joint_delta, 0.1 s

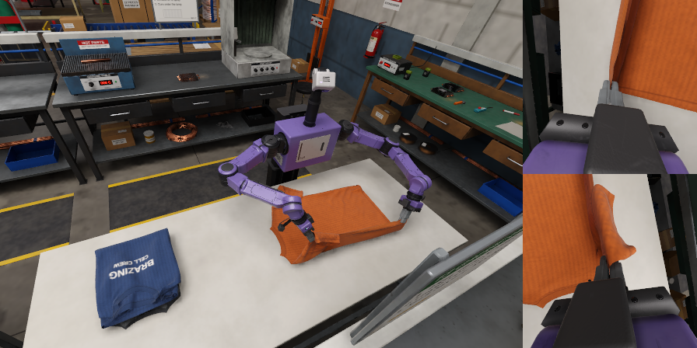R joints 79 72 104 107 -62 -75 -35, 549 -258 980, 34 41 -84, 94 -10 34, 7. L joints 69 57 114 86 65 84 82, 615 279 924, 28 -34 -89, -94 9 -33, 3. Torso joints 729. Base. Camera 995 -778 1909, -65 35 -67, 42 91 7

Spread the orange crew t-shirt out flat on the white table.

R474552486583414579501501 L453548517577495418552498 B500500500
